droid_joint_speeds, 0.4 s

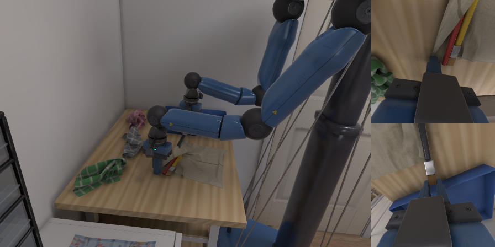R joints -3 -1 107 0 -106 -67, 428 -198 62, 1 0 -100, 94 -34 1, 19. L joints -16 22 68 0 -91 -96, 547 80 13, 0 0 -100, -93 38 0, 0. Torso joints 780. Base. Camera 480 828 583, -3 -90 -44, -100 0 6

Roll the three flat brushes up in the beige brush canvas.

[0.06, -0.02, 0.03, 0.00, -0.01, -0.06, 0.83, 0.00, 0.00, 0.00, 0.00, 0.00, 0.00, 1.00, 0.000, 0.000, 0.000, 0.000]
